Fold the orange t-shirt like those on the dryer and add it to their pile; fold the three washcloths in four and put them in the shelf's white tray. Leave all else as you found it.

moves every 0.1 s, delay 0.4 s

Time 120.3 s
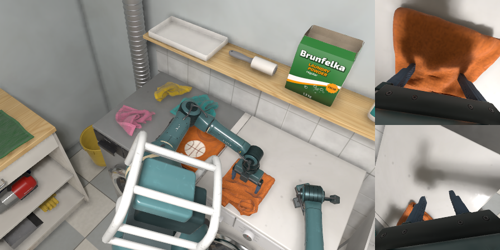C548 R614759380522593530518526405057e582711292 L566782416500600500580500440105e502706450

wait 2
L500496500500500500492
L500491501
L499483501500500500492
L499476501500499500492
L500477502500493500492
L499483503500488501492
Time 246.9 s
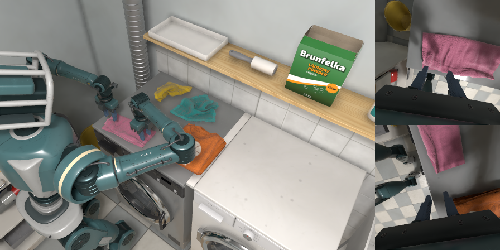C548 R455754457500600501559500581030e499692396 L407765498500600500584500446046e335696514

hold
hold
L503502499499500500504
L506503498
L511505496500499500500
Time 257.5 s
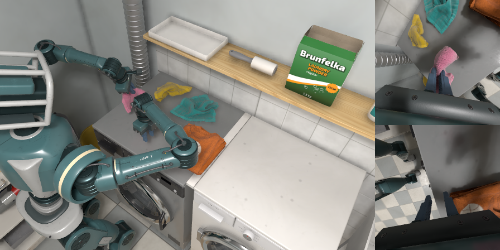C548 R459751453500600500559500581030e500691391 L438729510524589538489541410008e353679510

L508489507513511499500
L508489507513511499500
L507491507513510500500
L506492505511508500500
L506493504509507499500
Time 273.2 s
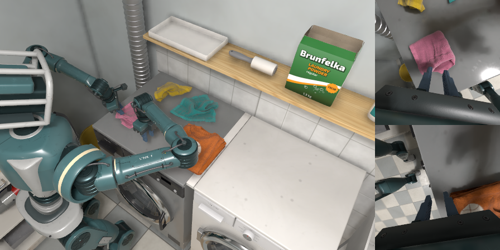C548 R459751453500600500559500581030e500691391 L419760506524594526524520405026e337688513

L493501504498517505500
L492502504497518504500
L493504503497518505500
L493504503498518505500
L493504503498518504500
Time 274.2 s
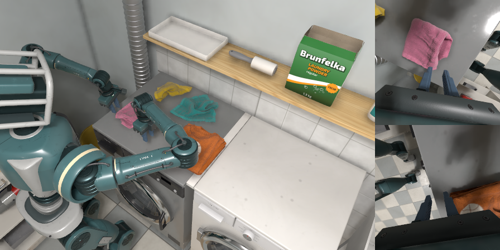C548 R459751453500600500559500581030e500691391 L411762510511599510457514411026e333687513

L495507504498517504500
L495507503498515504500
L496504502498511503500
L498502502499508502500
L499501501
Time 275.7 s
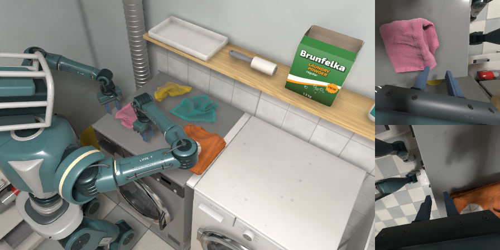C548 R459751453500600500559500581030e500692391 L406768513500600500417500444040e335690514

L526505507500493500500
L526507507500492500500
L525511505500493500500
L523514504500494499500
L519516503500495499500
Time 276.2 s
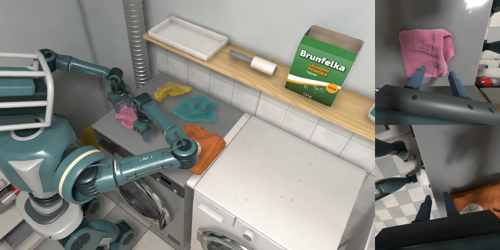C548 R459751453500600500559500581030e500692391 L419769517500600500424500435056e346692513

L516517502501496500500
L511514501501497500500
L507509501
L503504501500499500500
L501502500
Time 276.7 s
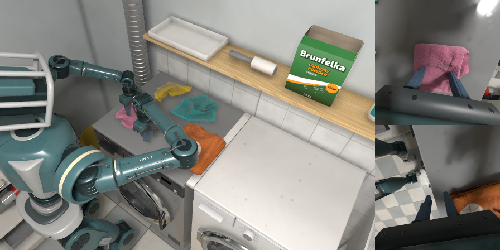C548 R459751453500600500559500581030e500692391 L431776519500600499432499426056e359698510

hold
hold
hold
hold
L500501500
L500502500
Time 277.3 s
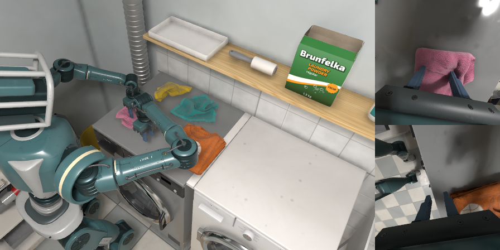C548 R459751453500600500559500581030e500692391 L433780520499600500434500425056e364701508

hold
hold
L500502500
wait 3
L499501501
L496501502
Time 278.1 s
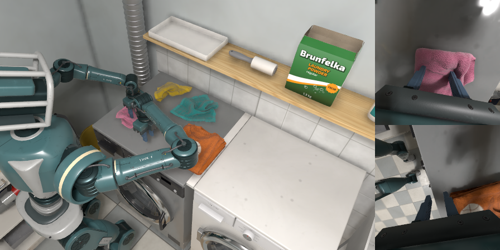C548 R459751453500600500559500581030e500692391 L433780520499600500434500425056e364701508

L492502505
L488502509
L485502511
L483502513
L483502513500500500500
L482502513
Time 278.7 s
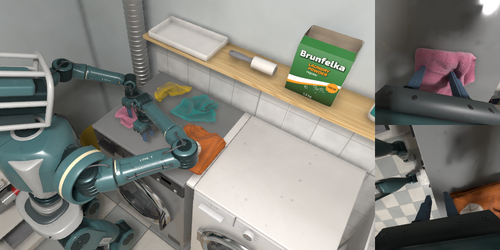C548 R459751453500600500559500581030e500692391 L431781521500600500434500425056e362701508

L481502513
L482502514
L482502514
L481502513
L482502512
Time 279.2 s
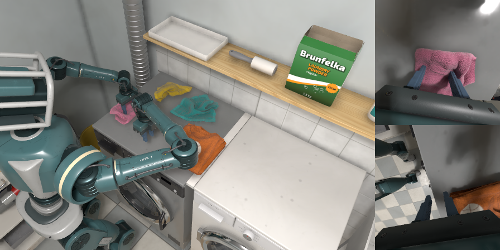C548 R459751453500600500559500581030e500692391 L423781527500600500434500425056e355701511

L483502512
L486502511
L490502508
L493502505
hold
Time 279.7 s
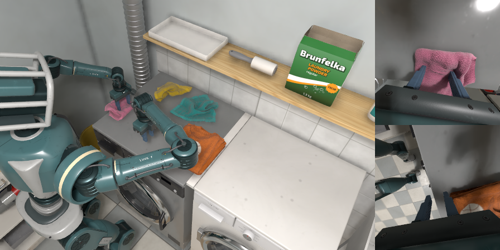C548 R459751453500600500559500581030e500692391 L413781534500600500434500425056e347700513

hold
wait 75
L501502499
L503502497
L507502495
L509502493
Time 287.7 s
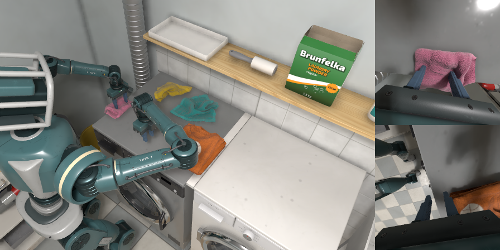C548 R459751453500600500559500581030e500692391 L410781537500600500434500425056e343700513

L507502494
L505502496
hold
hold
hold
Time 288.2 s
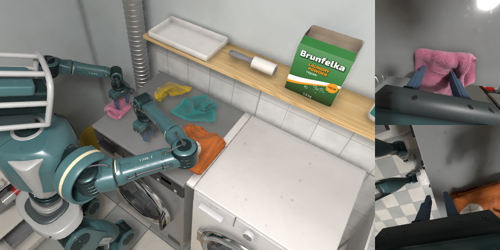C548 R459751453500600500559500581030e500692391 L412781535500600500434500425056e345701513

L500496500500499500508
L500491499
L499483499500497499500
L498475500499495499500
L497477500496492499500
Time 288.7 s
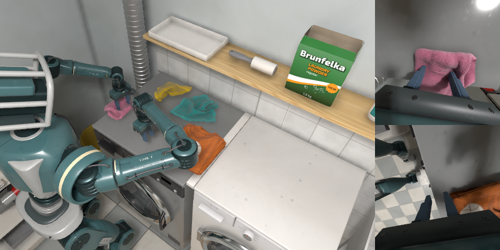C548 R458751453500600500559500581030e500692391 L413781534499600500434500425057e346701513

L497484500492489498500
L495489501489487498500
L493491502488485497500
L491492502488485497500
L490493502489485497500
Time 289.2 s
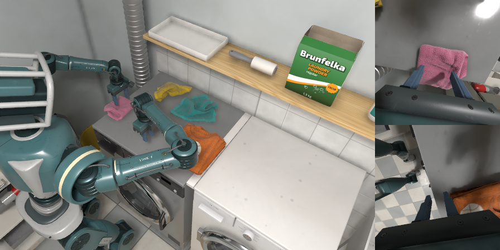C548 R459751453500600500559500581030e500692391 L412772534501600498441499420064e343696513

L489493503489485497500
L487493503488485497500
L486493503488486497500
L485494503488486497500
L486494503489485497500
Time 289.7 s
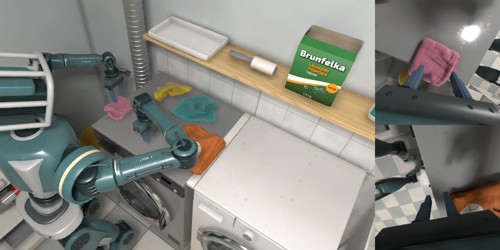C548 R459751453500600500559500581030e500692391 L408766535511597476466481408064e338698514

L485495503489485498500
L486496503488486497500
L486497503488486497500
L486498503488485497500
L487498503489485497500
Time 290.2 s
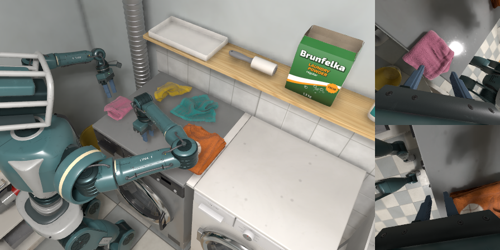C548 R459751453500600500559500581030e500692391 L400763537525589461491462408064e328700513

L488500502490485495500
L490500501490486493500
L489501501490486492500
L490502501491485491500
L490503501492485491500
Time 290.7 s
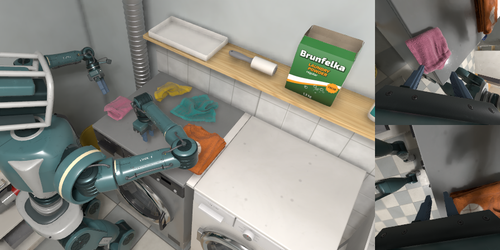C548 R459751453500600500559500581030e500692391 L393761538541578453511445417064e319703512

L489503501491486492500
L489504501491486492500
L490505502491485491500
L490506501491485491500e481503490
L489506501491485492500
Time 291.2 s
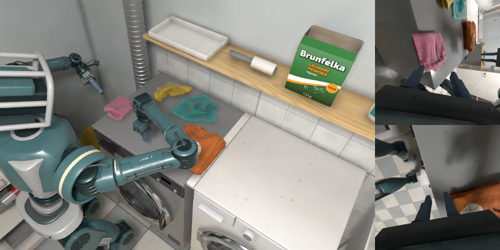C548 R459751453500600500559500581030e500692391 L387762539564562455522429433064e306707508

L489506501491485492500
L489507501492486491500
L490508500492486491500
L490509500491485492500
L490509500491486492500
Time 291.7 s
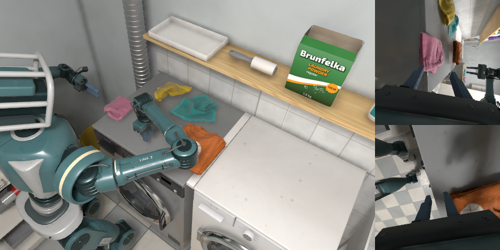C548 R459751453500600500559500581030e500692391 L380765540585542469526414455064e295710502

L491508500492488493500
L493507501494491495500
L495505500497494496500
L498502500499497498500
hold
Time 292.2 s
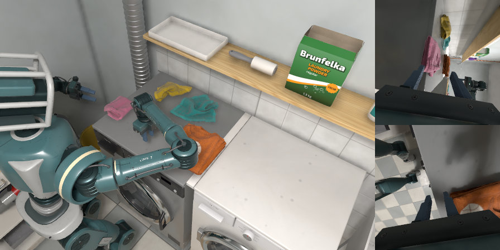C548 R459751453500600500559500581030e500692391 L375770540596524488520405476064e288713496

hold
hold
L501503499499499499500
L502507499498497498500
L504511499497496497500
L506514499496495495500
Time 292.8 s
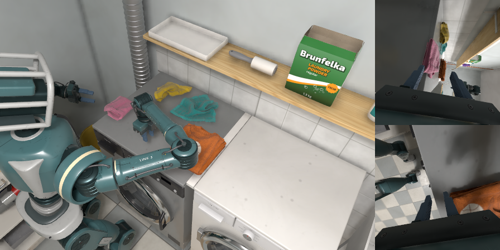C548 R459751453500600500559500581030e500692391 L373771540598519495518403481064e286714495

L508517498495493494500
L510518497494492493500
L512516498494491493500
L514514499494491493500
L516510499495493494500
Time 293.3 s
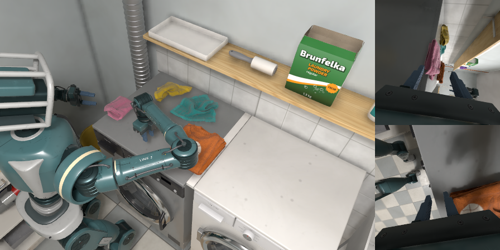C548 R459751453500600500559500581030e500692391 L375776539599514500514402486064e288718495

L518507499496495496500
L520504500
L522503501499499499500
L522501502
L522501502500500500500
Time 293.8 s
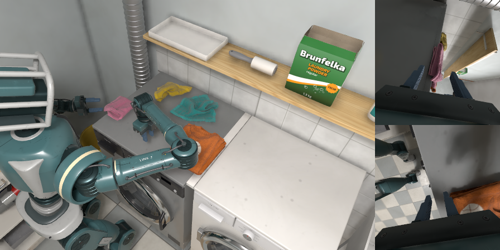C548 R459751453500600500559500581030e500692391 L381783538599503513503400498064e292728493

L520501502e514503505
L518501503
L514500503
L510500501
hold
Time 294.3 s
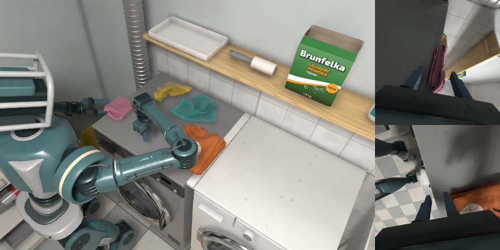C548 R459751453500600500559500581030e500692391 L392785539599500516500400501064e299733494

hold
hold
L501500500500500500495
L501499500
L501498500500500500495
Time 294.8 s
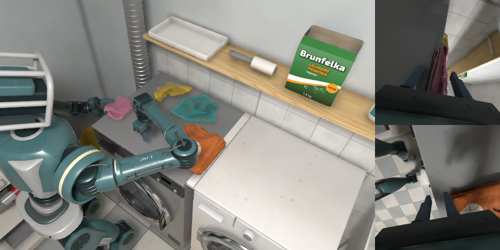C548 R459751453500600500559500581030e500692391 L400785540599500516500400500064e303735496

hold
L501498499500501499495
L501498499
L501498499500500500495
L502498499
L502497499500500499495
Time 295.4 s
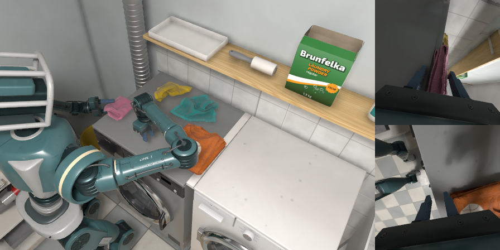C548 R459751453500600500559500581030e500692391 L400785540599501516501400500056e303734496

hold
L502497499500501499495
hold
L502497499500500499495
hold
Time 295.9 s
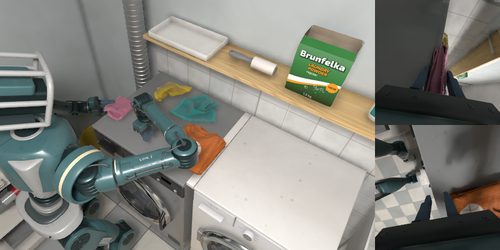C548 R458751453500600500559500581030e500692391 L400785540599501516501400500042e303734496

L502498499500500499495
hold
L502498500500501499495
hold
L502498499500500500495
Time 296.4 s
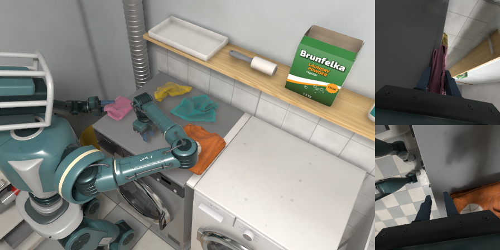C548 R458751453500600500559500581030e500692391 L400784540599501516501400500033e303734496

L502499499
L502499499500500499495
hold
L502499499500500499495
hold
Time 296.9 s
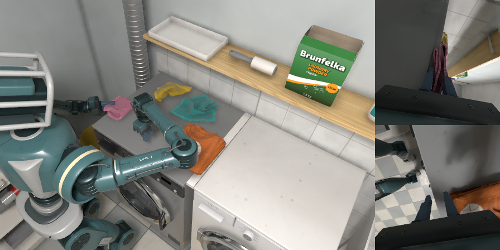C548 R459751453500600500559500581030e500692391 L400784540599501515501400500019e303734496

L502500499499500500496
hold
L502497500501501501497
L501494500502503502500
L500490500503504504497
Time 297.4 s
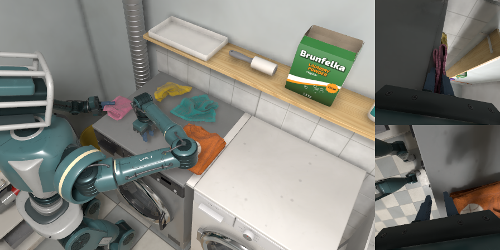C548 R458751453500600500559500581030e500692391 L400784540599500516500400499012e303734496

L499486500505505506497
L498483501507507508497
L499482501508508509500
L499484500510509509500
L499486499511509508500
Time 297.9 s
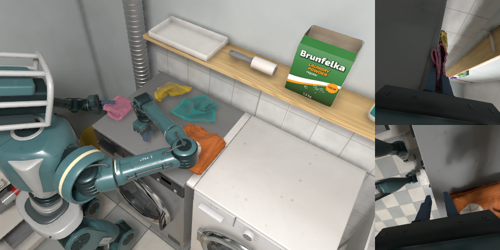C548 R459751453500600500559500581030e500692391 L400782540599502513503400498010e302731497

L500487499512510508500
L501488499512510508500
L501488498511510507500
L501488498511510508500
L501487498512510508500
